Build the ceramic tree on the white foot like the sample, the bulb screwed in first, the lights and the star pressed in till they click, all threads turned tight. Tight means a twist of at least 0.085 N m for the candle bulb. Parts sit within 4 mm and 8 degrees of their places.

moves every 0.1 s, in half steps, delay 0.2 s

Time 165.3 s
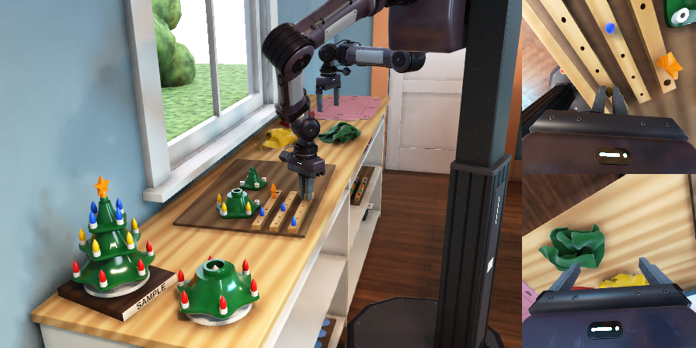C521 R562616745500600500436500423110e621559679 L526646591500600500438500578012e513530532

L426460495500516500500
L412470495500518500500
L408478496500516500500
L413484497500516500500
L424492495500514502500
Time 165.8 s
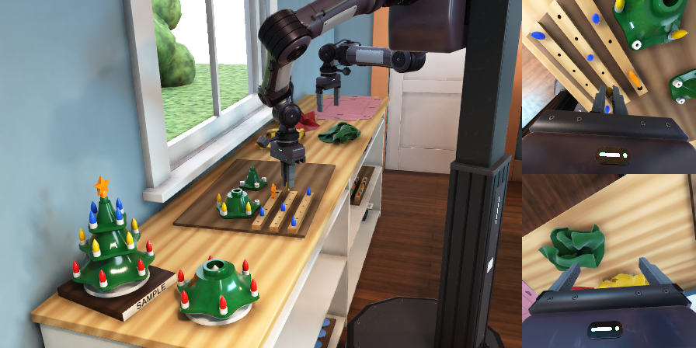C521 R562616745500600500436500423110e621559679 L510635590500600500447500585012e511523529

L439500497500512502500
L457512498500508502500
L478520499500506500500
L491520497
L500514500
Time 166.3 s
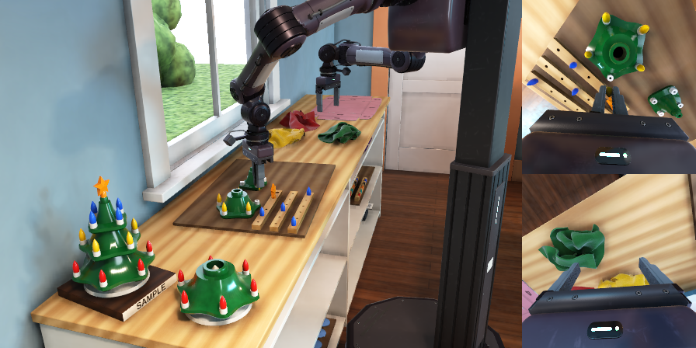C521 R562616745500600500436500423110e621559679 L491635590500600500458500591012e509522531

hold
hold
hold
hold
hold
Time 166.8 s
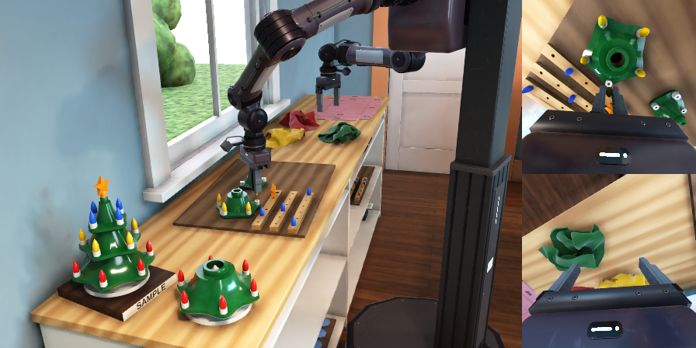C521 R562616745500600500436500423110e621559679 L490638590500600500459500591012e509523533

hold
L502504500
L502510498
L504514499
L504514499
L502512500
L502510500
L502508500
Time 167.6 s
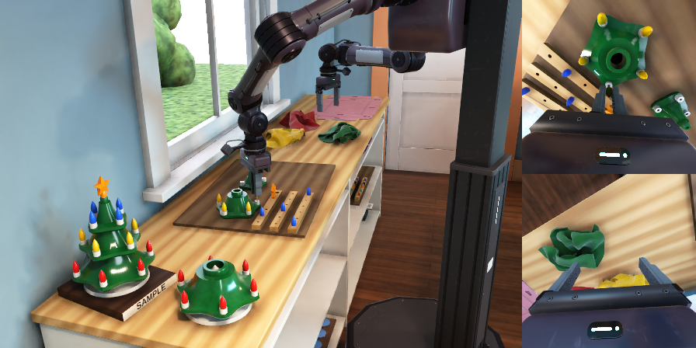C521 R562616745500600500436500423110e621559679 L490641590500600500459500591012e509525534

L502508500
hold
hold
L502502500
hold
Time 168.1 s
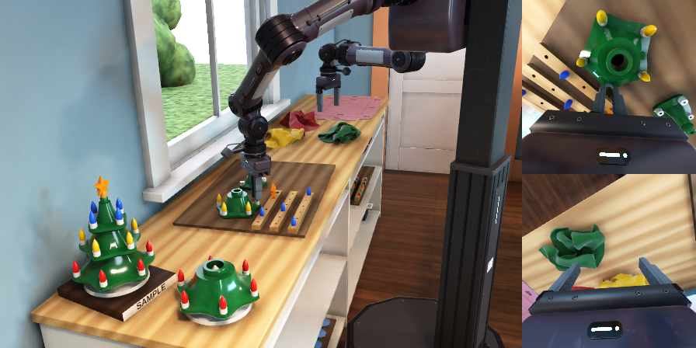C521 R562616745500600500436500423110e621559679 L490643590500600500459500591012e509526535

L502504500
L502512500
L502522500e498508516
L502520500
hold
L502506498
L502498498500500500512
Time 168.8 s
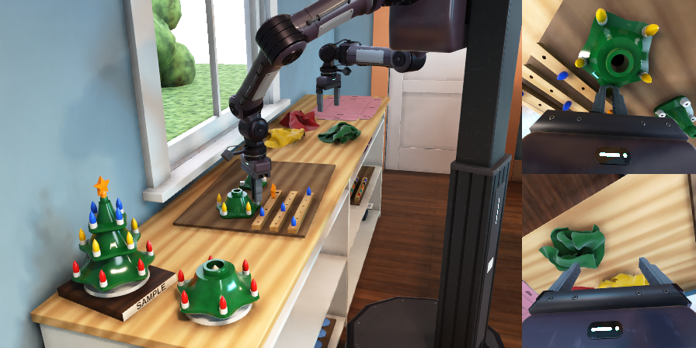C521 R562616745500600500436500423110e621559679 L490645590500600500459500591012e509526537

L502496498
L502494500
hold
hold
hold
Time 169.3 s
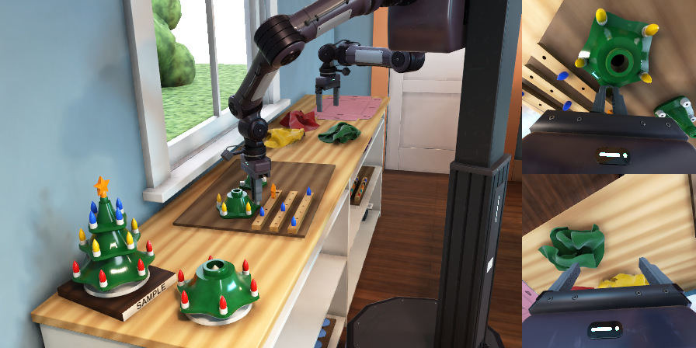C521 R562616745500600500436500423110e621559679 L489645590500600500459500591012e509526536

hold
hold
hold
hold
L504480497
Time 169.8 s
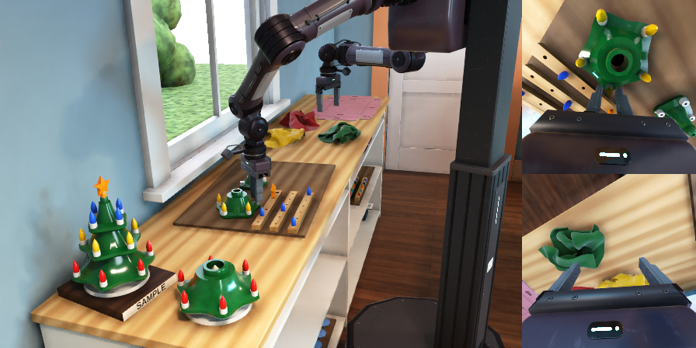C521 R562616745500600500436500423110e621559679 L489644590500600500459500591024e509526536

L500460498500500500527
L487442496
L474432492
L460440488
L449456485
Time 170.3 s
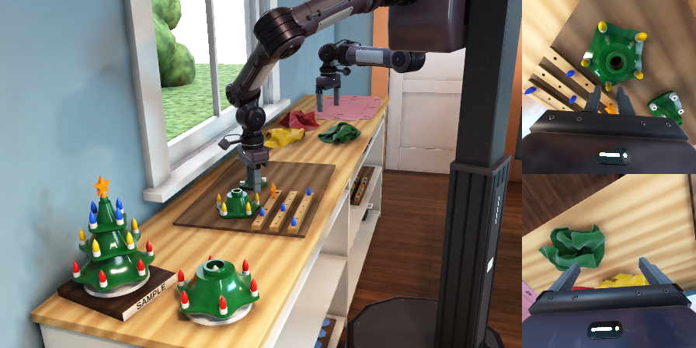C521 R562616745500600500436500423110e621559679 L487635589500600500459500591036e509522533

L455480487
L468502491
L483512494
L498512498
hold
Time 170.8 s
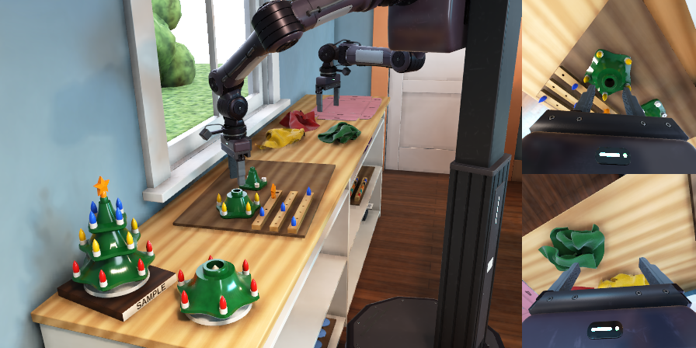C521 R562616745500600500436500423110e621559679 L476628586500600500459500591051e508518531

L502500500
L502498500
hold
L502500500
L502508500
L502516500
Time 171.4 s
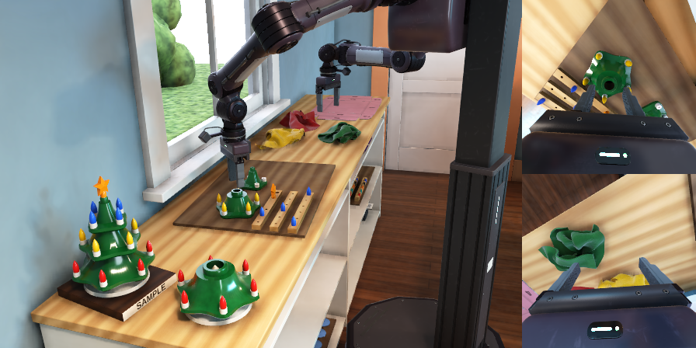C521 R562616745500600500436500423110e621559679 L476630585500600500459500591051e508519532

L502524500
L502530502500500502460
L502524502500500502460
L504514499500500500460
hold
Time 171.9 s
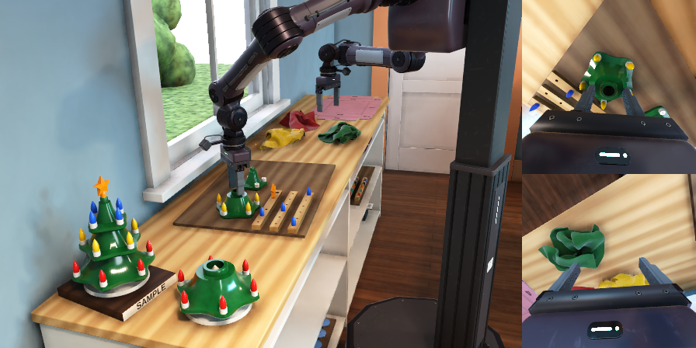C521 R562616745500600500436500423110e621559679 L475636586500600500459500591051e508522535

L502500498500500500460
L502498500500500500467
hold
hold
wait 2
L502486500
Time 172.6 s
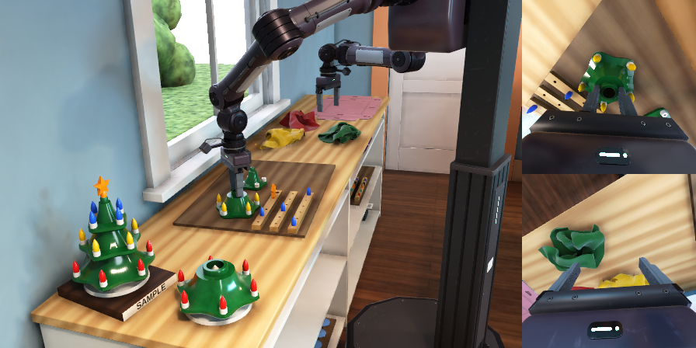C521 R562616745500600500436500423110e621559679 L475638586500600500459500591033e508523536

L502472498500496502500
L500452486502484502500
L501436469502472500500
L501438451500466500500
L501450437500464500500
L499462427500464500500
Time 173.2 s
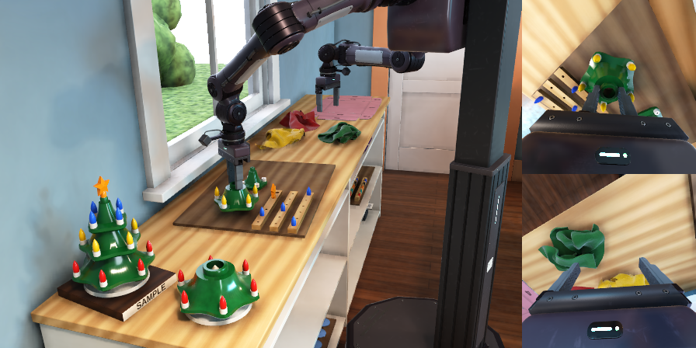C521 R562616745500600500436500423110e621559679 L475629582500600501449499586033e509518529

L499468425500462500500
L498474423500462500500
L497476424500464500500
L500478423500464500500
L500480421498462500500
